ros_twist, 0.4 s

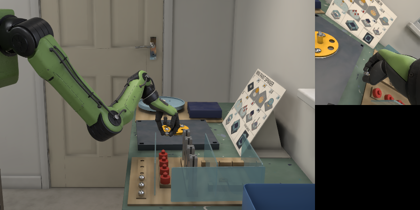R 478 -442 90, -2 -1 -100, 37 -93 0, 13, tips 15 33 124, 24 61 126, 6 61 126, -11 42 57. Base. Camera -974 -1027 627, 89 38 -27, 40 -92 1

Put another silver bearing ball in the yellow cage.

twist: {linear: {x: 0.110, y: 0.046, z: 0.035}, angular: {x: -0.06, y: 0.10, z: 0.68}}
gripper: {position: 0.000}
thumb: {thumb_x: 0.000, thumb_y: 0.000, thumb_z: 0.000}
index: {index_x: 0.000, index_y: 0.000, index_z: 0.000}
middle: {middle_x: 0.000, middle_y: 0.000, middle_z: 0.000}
ring: {ring_x: 0.000, ring_y: 0.000, ring_z: 0.000}
cmd_vel: {linear: {x: 0.000, y: 0.000}, angular: {z: 0.000}}
